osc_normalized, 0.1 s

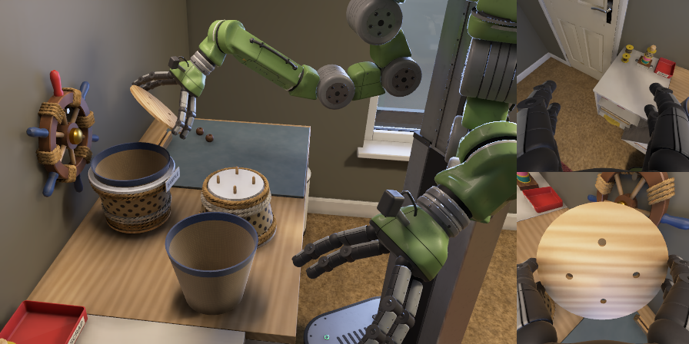R 613 -304 1104, 74 -3 -67, 31 -88 37, 126, tips 19 -90 135, 18 91 136, -18 91 136, -18 -91 135. L 560 470 1176, 79 0 -62, 0 -100 0, 126, tips 18 74 147, 18 -74 147, -18 -74 147, -18 74 147. Base. Camera 811 809 1613, -33 -78 -53, -92 38 2

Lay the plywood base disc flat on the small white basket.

[-0.017, 0.147, -0.035, -0.015, 0.080, 0.069, -1.00, 0.000, 0.000, 0.000, 0.000, 0.000, 0.000, 0.000, 0.000, 0.000, 0.000, 0.000, 0.000, 0.000, 0.002, -0.001, 0.000, 0.000, 0.000, -1.00, 0.000, 0.000, 0.000, 0.000, 0.000, 0.000, 0.000, 0.000, 0.000, 0.000, 0.000, 0.000, 0.000, 0.000, 0.000]
